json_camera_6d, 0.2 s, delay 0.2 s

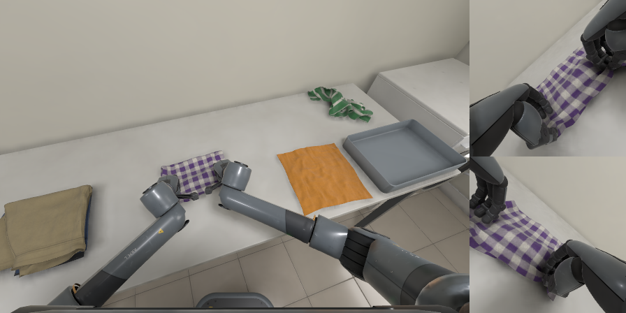R -50 95 797, -1 60 80, -36 -75 55, 0, tips 17 44 121, 24 58 124, 6 57 124, -13 53 121. L -212 141 744, -2 61 80, 26 77 -58, 27, tips 17 -25 123, 26 -69 124, 6 -69 124, -15 -69 121. Base. Head 0 52. Camera 1504, 0 -62 -78
{"right": {"position": [-0.050, 0.095, 0.797], "rotation": [-0.931, 0.285, -0.228, -0.365, -0.751, 0.550], "gripper": 0.000, "thumb": [0.017, 0.044, 0.121], "index": [0.024, 0.058, 0.124], "middle": [0.006, 0.057, 0.124], "ring": [-0.013, 0.053, 0.121]}, "left": {"position": [-0.212, 0.141, 0.744], "rotation": [0.964, -0.196, 0.180, 0.265, 0.771, -0.579], "gripper": 0.027, "thumb": [0.017, -0.025, 0.123], "index": [0.026, -0.069, 0.124], "middle": [0.006, -0.069, 0.124], "ring": [-0.015, -0.069, 0.121]}, "base": [0.000, 0.000, 0.000], "head": [-0.001, 0.902]}

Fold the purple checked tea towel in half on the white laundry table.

{"right": {"position": [-0.050, 0.095, 0.797], "rotation": [-0.931, 0.284, -0.229, -0.364, -0.751, 0.551], "gripper": 0.000, "thumb": [0.020, 0.063, 0.112], "index": [0.023, 0.044, 0.118], "middle": [0.006, 0.050, 0.121], "ring": [-0.013, 0.054, 0.121]}, "left": {"position": [-0.215, 0.142, 0.754], "rotation": [0.964, -0.196, 0.180, 0.265, 0.771, -0.579], "gripper": 0.024, "thumb": [0.017, -0.025, 0.123], "index": [0.025, -0.069, 0.124], "middle": [0.006, -0.069, 0.124], "ring": [-0.015, -0.069, 0.121]}, "base": [0.000, 0.000, 0.000], "head": [-0.003, 0.902]}
